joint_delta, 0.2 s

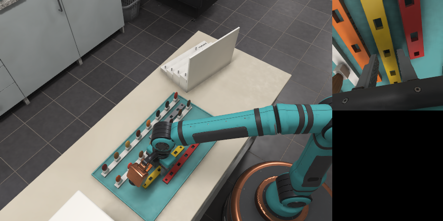R joints -43 3 108 7 64 -54, 504 445 34, -1 14 -99, -100 -7 0, 34. Base. Camera 150 753 1096, 42 -41 -81, -70 -72 0

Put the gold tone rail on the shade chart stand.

R500502505500493499500 B500500500
